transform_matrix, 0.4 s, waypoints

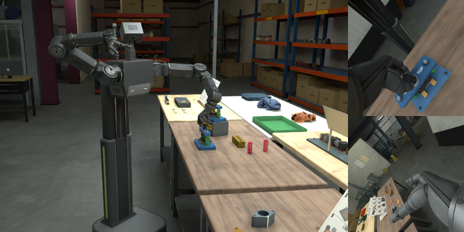R 382 -365 643, 96 14 -23, 6 -95 -30, 81, tips 13 -10 103, 18 89 104, 3 90 105, -11 90 102, -24 88 86. L 439 281 142, 18 9 -98, 85 49 20, 19, tips 13 -23 104, 19 -55 105, 4 -54 105, -8 -35 47, -18 -35 42. Base. Camera 1628 -1533 714, -61 76 -23, 78 62 0
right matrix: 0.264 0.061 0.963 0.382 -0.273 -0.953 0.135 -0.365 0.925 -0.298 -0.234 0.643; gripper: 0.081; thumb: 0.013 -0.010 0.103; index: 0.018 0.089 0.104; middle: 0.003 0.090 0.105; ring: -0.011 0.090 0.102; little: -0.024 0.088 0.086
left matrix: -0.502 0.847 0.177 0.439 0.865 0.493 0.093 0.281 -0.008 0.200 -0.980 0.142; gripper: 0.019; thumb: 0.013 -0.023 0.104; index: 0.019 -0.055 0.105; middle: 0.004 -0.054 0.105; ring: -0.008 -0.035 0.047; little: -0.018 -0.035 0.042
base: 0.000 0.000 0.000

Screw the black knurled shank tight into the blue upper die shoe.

right matrix: 0.264 0.062 0.963 0.382 -0.273 -0.952 0.136 -0.365 0.925 -0.299 -0.235 0.642
left matrix: 0.443 0.878 0.183 0.439 0.896 -0.433 -0.093 0.281 -0.003 0.205 -0.979 0.142; gripper: 0.004; thumb: 0.013 -0.041 0.098; index: 0.019 -0.046 0.103; middle: 0.004 -0.044 0.101; ring: -0.009 -0.035 0.047
